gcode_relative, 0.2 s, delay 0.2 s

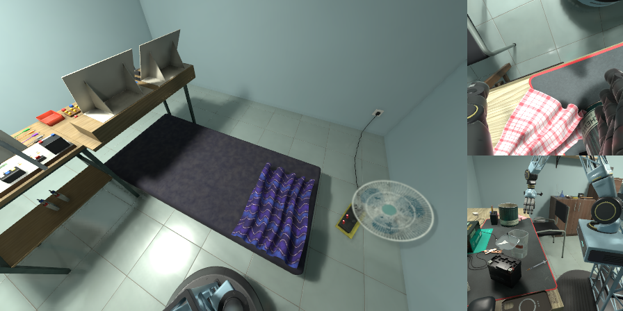R 575 -350 851, 0 0 -100, 0 100 0, 152, tips 0 -92 176, 30 90 178, 0 90 178, -30 90 178. Base. Head 140 52. Camera -117 252 1490, -47 40 -79, 64 76 0

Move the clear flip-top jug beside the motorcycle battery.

M100 (base) -44.4 -1.4 3.9
